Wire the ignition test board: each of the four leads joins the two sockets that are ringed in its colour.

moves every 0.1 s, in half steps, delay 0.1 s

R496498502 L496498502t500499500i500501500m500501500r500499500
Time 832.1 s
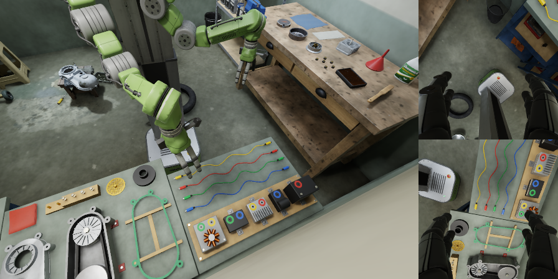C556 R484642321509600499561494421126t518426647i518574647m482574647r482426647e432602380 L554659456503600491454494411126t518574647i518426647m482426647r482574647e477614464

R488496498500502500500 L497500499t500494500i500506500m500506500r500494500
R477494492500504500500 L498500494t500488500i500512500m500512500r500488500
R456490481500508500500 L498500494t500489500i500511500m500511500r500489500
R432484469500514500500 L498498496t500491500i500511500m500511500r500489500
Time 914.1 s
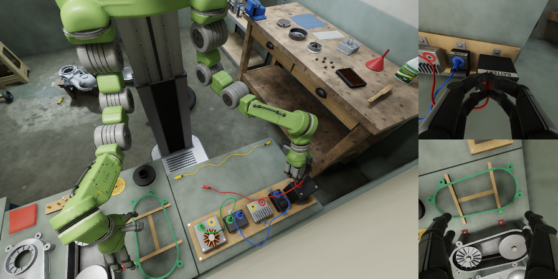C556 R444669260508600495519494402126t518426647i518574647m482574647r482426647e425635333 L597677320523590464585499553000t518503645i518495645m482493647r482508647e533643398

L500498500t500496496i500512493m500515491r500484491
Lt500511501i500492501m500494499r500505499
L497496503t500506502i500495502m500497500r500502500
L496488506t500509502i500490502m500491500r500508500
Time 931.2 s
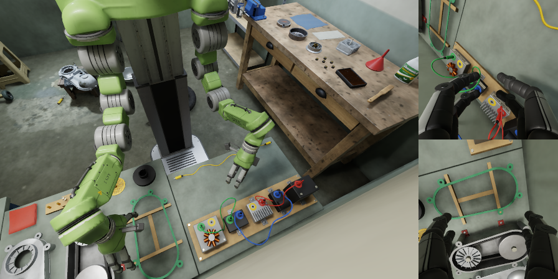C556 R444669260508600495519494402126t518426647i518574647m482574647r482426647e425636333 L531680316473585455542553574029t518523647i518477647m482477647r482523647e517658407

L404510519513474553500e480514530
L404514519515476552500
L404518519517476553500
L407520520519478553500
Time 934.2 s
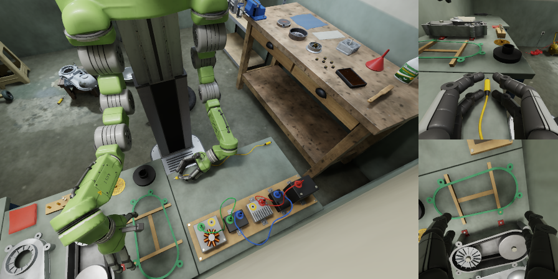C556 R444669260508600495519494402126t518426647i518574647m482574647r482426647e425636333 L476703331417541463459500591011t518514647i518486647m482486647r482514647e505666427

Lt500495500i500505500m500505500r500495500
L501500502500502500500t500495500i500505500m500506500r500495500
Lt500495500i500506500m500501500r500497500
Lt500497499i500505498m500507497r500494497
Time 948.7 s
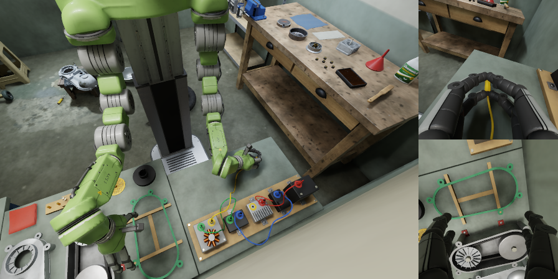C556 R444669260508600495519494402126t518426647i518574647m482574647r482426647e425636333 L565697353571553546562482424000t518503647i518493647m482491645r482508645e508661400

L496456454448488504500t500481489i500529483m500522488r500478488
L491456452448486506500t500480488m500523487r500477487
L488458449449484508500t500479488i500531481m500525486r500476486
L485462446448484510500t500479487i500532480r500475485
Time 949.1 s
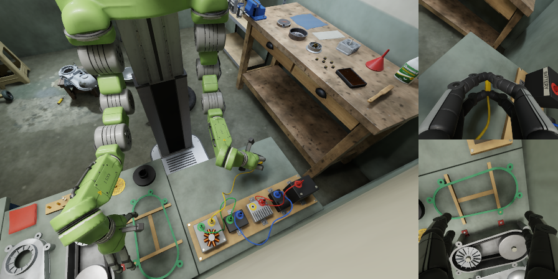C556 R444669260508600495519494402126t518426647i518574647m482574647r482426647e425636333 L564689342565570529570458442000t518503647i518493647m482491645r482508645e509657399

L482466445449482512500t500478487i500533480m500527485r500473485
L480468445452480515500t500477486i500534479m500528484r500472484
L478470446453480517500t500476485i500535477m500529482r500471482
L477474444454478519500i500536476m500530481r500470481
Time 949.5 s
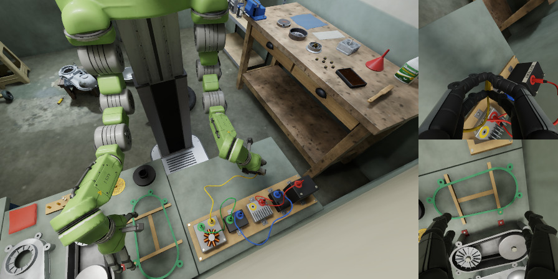C556 R444669260508600495519494402126t518426647i518574647m482574647r482426647e425636333 L559682329555583509581449471000t518503647i518493647m482491645r482508645e510652396

L479478444457478522500t500475484i500537475m500531480r500469480
L482482445458476524500t500474483i500538474m500532479r500468479
L483486447459476525500i500538473m500533479
L486490450459476527500t500473482i500539472m500534478r500467478
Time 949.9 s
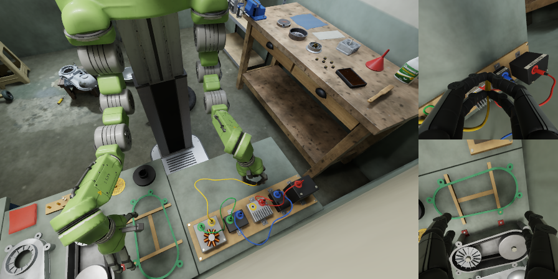C556 R444669260508600495519494402126t518426647i518574647m482574647r482426647e425636333 L554678315541590489591459502000t518503647i518493647m482491645r482508645e512648393

L491494452460476529500t500472481i500540470m500535476r500466476
L495500455463476530500i500541469r500465475
L499504461469478530500t500471480i500542468m500536474r500464474
L502504467474480528500t500470479i500543467m500537473r500463473
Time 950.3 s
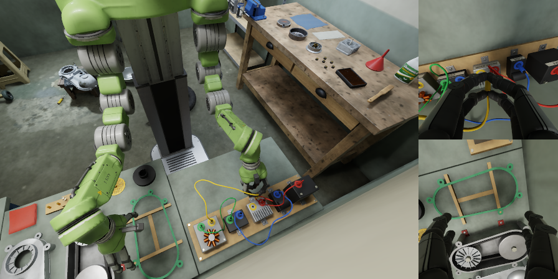C556 R444669260508600495519494402126t518426647i518574647m482574647r482426647e425636333 L552677304525592470595483528000t518502647i518493647m482491645r482508645e515648392

L502504478480486519500t500470478i500543466m500538472r500462472
L502504488487492512500t500469478i500544465m500539471r500461471
Lt500468477i500545464m500540470r500460470
Lt500468476i500546462m500541469r500460468
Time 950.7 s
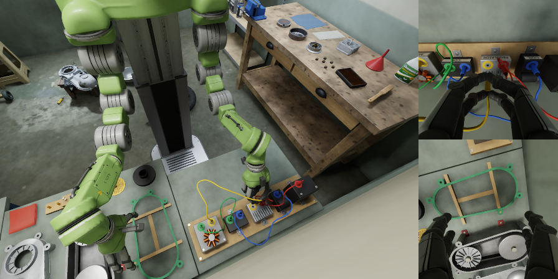C556 R445669260508600495519494402126t518426647i518574647m482574647r482426647e425636333 L552678299516591461593500538000t518502646i518493647m482491645r482508645e518648392

L499498503498500501500t500467476i500547461m500541468r500459468
Lt500467475i500547460m500542467r500458467
L502500504500500500500t500466474i500548459m500543466r500457465
Lt500466473i500548457m500544464r500457464
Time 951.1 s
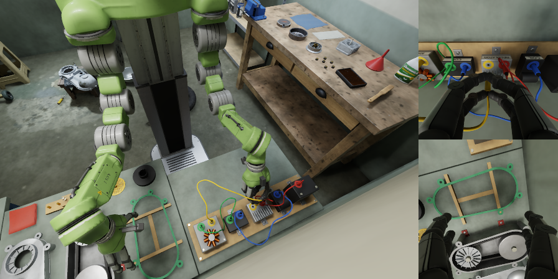C556 R444669260508600495519494402126t518426647i518574647m482574647r482426647e425636333 L552678299516590460593500538000t518502646i518493647m482491645r482508645e518648392

L499506503t500465472i500549456m500544463r500456463
L499514503i500550455m500545462r500455462
L498524505t500464471i500550453m500545461r500455460
L498532505i500551453m500546460
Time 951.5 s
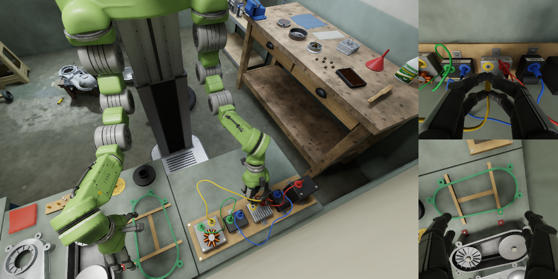C556 R444669260508600495519494402126t518426647i518574647m482574647r482426647e425636333 L552681299516590460593500538000t518502646i518493647m482491645r482508645e518649393

L498534505
L500528504
L500520504
L499514503
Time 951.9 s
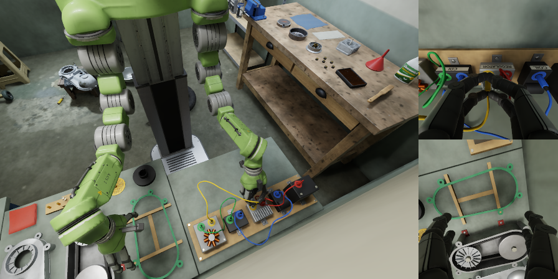C556 R444669260508600495519494402126t518426647i518574647m482574647r482426647e425636333 L552688300516590461593500538000t518502646i518493647m482491645r482508645e517652395

L501512502
L501512502
L500514504
L500520504
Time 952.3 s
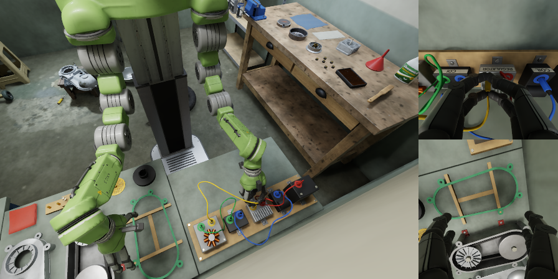C556 R444669260508600495519494402126t518426647i518574647m482574647r482426647e425636333 L552689300516590460593500538000t518502646i518493647m482491645r482508645e517653395

L502524504
L500526506
L500526506
L502522504
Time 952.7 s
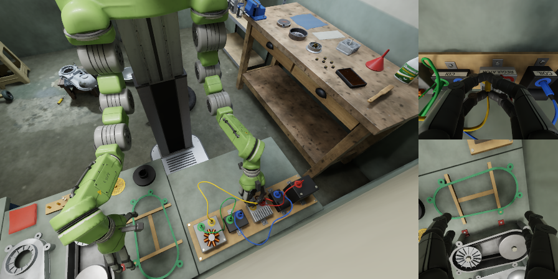C556 R444669260508600495519494402126t518426647i518574647m482574647r482426647e425636333 L552692300517590459593500538000t518502646i518493647m482491645r482508645e517654396

L502520504
hold
hold
hold
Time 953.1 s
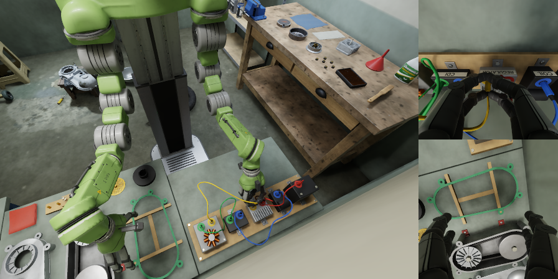C556 R444669260508600495519494402126t518426647i518574647m482574647r482426647e425636333 L552692300517589458593500538000t518502646i518493647m482491645r482508645e516654396

hold
L502506504
L501494502
L501492502
hold
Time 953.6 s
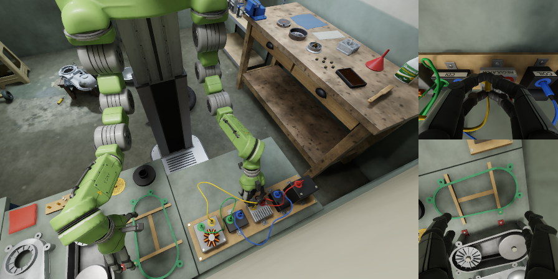C556 R444670260508600495519494402126t518426647i518574647m482574647r482426647e425636333 L552691300516590460593500538000t518502646i518493647m482491645r482508645e517654396

hold
hold
hold
hold
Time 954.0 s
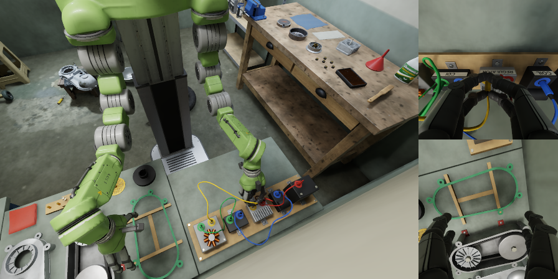C556 R444669260508600495519494402126t518426647i518574647m482574647r482426647e425636333 L552691300516590460593500538000t518502646i518493647m482491645r482508645e517653396

hold
hold
hold
hold
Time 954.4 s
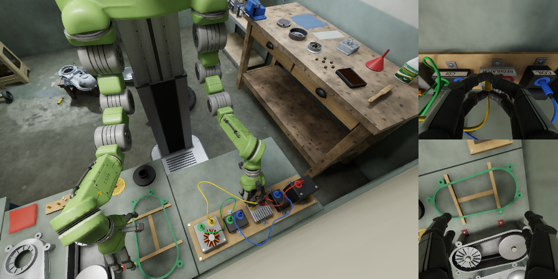C556 R444669260508600495519494402126t518426647i518574647m482574647r482426647e425636333 L552691300516590460593500538000t518502646i518493647m482491645r482508645e517653395

L499506503
L500512504
L500518506
L500522506
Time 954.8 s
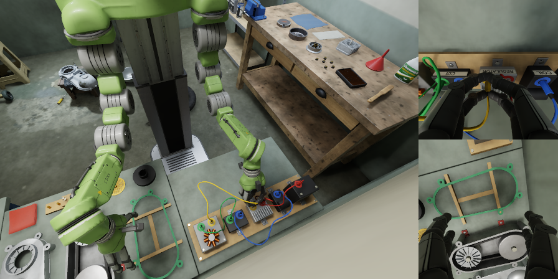C556 R444669260508600495519494402126t518426647i518574647m482574647r482426647e425636333 L552691300516590460593500538000t518502646i518493647m482491645r482508645e517654396

L500518504
L501510502i500550454m500546461r500455461
L501504502t500474481i500540469m500537474r500464474
L501500502t500496495i500515490m500514493r500487493
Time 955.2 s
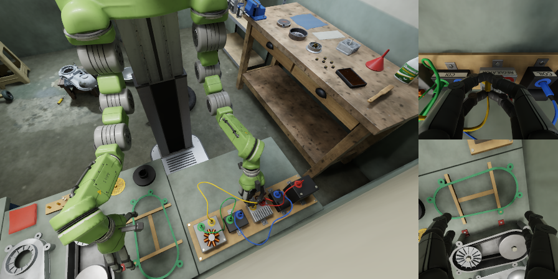C556 R444669260508600495519494402126t518426647i518574647m482574647r482426647e425636333 L552692300517590459593500538000t518502646i518493647m482491645r482508645e516654396

Lt500513500i500493499m500495501r500506501
L501498502t500506501i500497500m500500502r500502502
L500492504t500508502i500491502m500494502r500507502
L497482508t500509501i500490501m500490501r500510501
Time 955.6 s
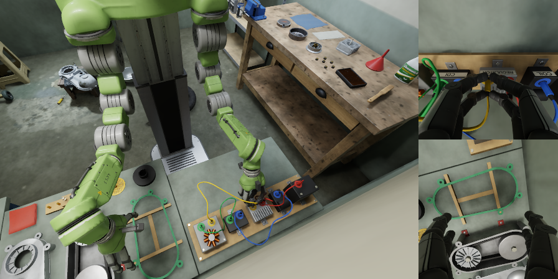C556 R444669260508600495519494402126t518426647i518574647m482574647r482426647e425636333 L552691300516590460593500538003t518510646i518491645m482489646r482510646e517654396

L494470513m500489500r500508500
L492458518t500501500i500499500m500499500r500501500
L490448523t500503500i500496500m500497500r500503500
L488440529t500508500i500491500m500493500r500508500
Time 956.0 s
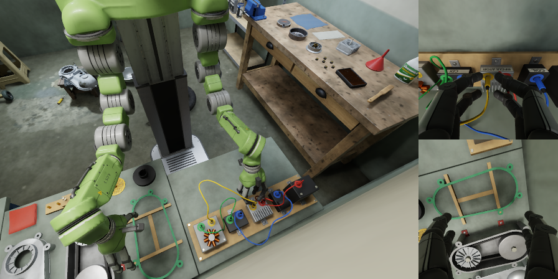C556 R445669260508600495519494402126t518426647i518574647m482574647r482426647e425636333 L551686302516590460593500538019t518518647i518483647m482480647r482518647e516652397

L484440541t500510500i500489500m500490500r500510500
L479442554
L471448568e485498538
L467454578
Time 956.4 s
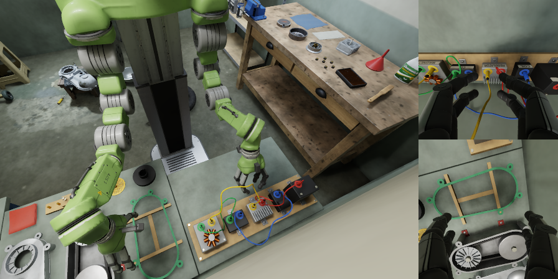C556 R444669260508600495519494402126t518426647i518574647m482574647r482426647e425636333 L547673310516590460593500538037t518527647i518473647m482473647r482526647e514649402

L467464578
L470470570
Re501498497 L478478552e490504528
L487488531e497506514
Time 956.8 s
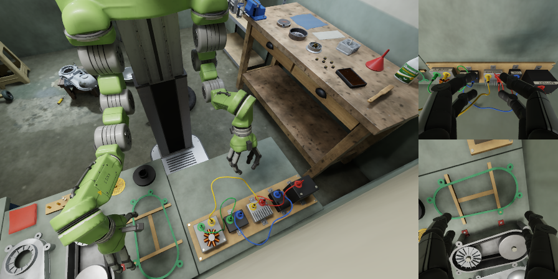C556 R444669260508600495519494402126t518426647i518574647m482574647r482426647e425636333 L540664326517590460593500538039t518527647i518472647m482472647r482528647e510649414

L493496516e500500504
Le500498500
hold
hold
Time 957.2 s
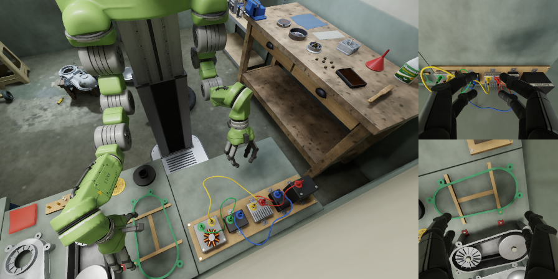C556 R445669260508600495519494402126t518426647i518574647m482574647r482426647e425635333 L539663330516590460593500538039t518527647i518472647m482472647r482528647e509650416

hold
hold
hold
hold
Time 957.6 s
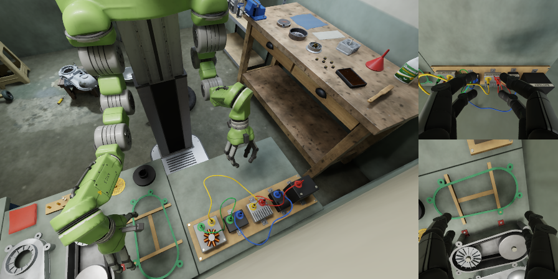C556 R444669260508600495519494402126t518426647i518574647m482574647r482426647e425635333 L538663330516590460593500538039t518527647i518472647m482472647r482528647e509650416

hold
hold
hold
hold
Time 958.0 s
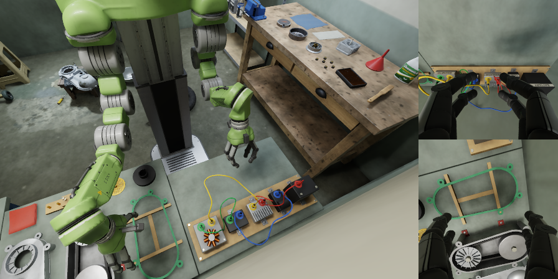C556 R444669260508600495519494402126t518426647i518574647m482574647r482426647e425635333 L539663330516590460593500538039t518527647i518472647m482472647r482528647e509650416

hold
hold
hold
L509506496
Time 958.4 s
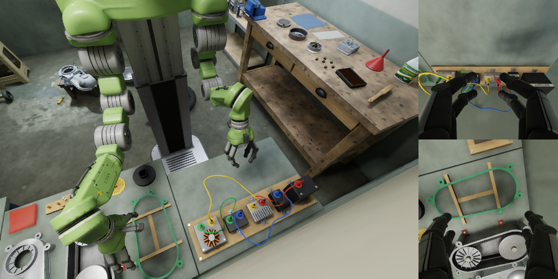C556 R444669260508600495519494402126t518426647i518574647m482574647r482426647e425635333 L538663330516590460593500538039t518527647i518472647m482472647r482528647e509650416

L521516489t500496500i500503500m500504500r500496500
L535532475500498500500t500491500i500509500m500510500r500491500
L548546463t500489500i500512500m500513500r500488500
L560558450500496500500t500489496i500515495m500515495r500485495
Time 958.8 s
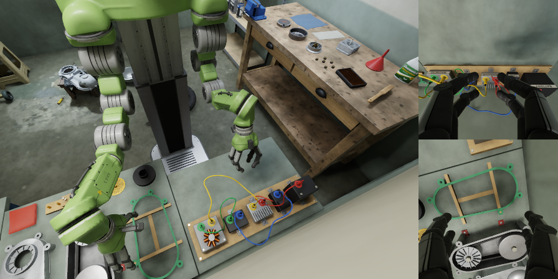C556 R444669260508600495519494402126t518426647i518574647m482574647r482426647e425635333 L544668326516591461592500538028t518521647i518477647m482477647r482522647e511651413

L562564440t500498500i500502500m500503500r500498500
L557562438t500498499i500503499m500504499r500497499
L547554440497498499500t500486494i500519492m500520491r500480491
L534542450t500500501i500500501m500499501r500500501
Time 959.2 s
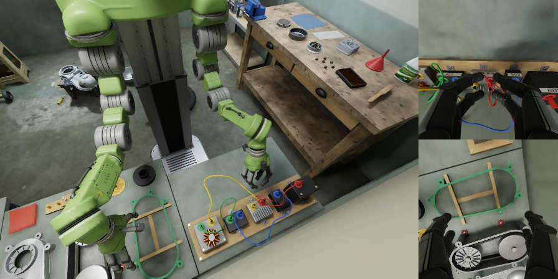C556 R445669260508600495519494402126t518426647i518574647m482574647r482426647e425635333 L557682313516591462592501540013t518514645i518486645m482487646r482514645e516654403

L523530461t500497500i500505499m500505499r500495499
L515520472499498498500t500507504i500491505m500491504r500509504
L508514484m500494502
L503512492497500499500t500504501i500494502
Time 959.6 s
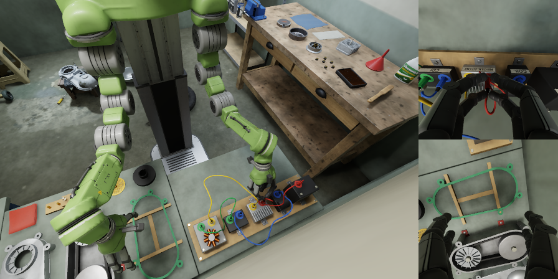C556 R444669260508600495519494402126t518426647i518574647m482574647r482426647e425635334 L562688305517591462591500541007t518512646i518489646m482489645r482511645e520654396

L501510497t500497500i500502500m500502500r500498500
L500506500t500495500i500505500m500504500r500495500
L500502500t500495500m500505500
L500502500t500495500i500505500m500504500r500496500
